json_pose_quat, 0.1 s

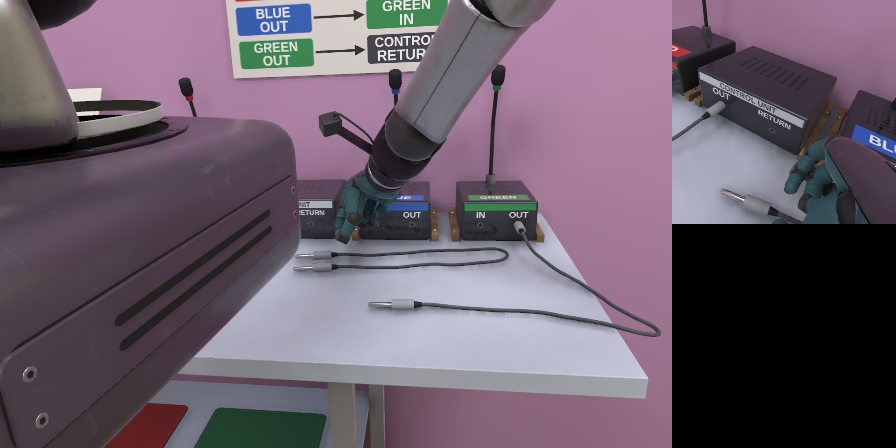R 615 34 38, -14 41 -90, 95 32 0, 13, tips 17 27 106, 18 66 107, 7 43 74, -10 40 66, -22 39 60. Base. Camera -139 -214 328, 90 30 -32, 30 -95 -5
{"arm": {"position": [0.615, 0.034, 0.038], "rotation": [0.182, -0.568, -0.792, -0.130], "gripper": 0.013, "thumb": [0.017, 0.027, 0.106], "index": [0.018, 0.066, 0.107], "middle": [0.007, 0.043, 0.074], "ring": [-0.010, 0.040, 0.066], "little": [-0.022, 0.039, 0.060]}, "base": [0.000, 0.000, 0.000]}

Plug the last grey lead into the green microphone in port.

{"arm": {"position": [0.616, 0.037, 0.035], "rotation": [0.182, -0.569, -0.791, -0.131], "ring": [-0.010, 0.040, 0.065], "little": [-0.021, 0.039, 0.059]}}
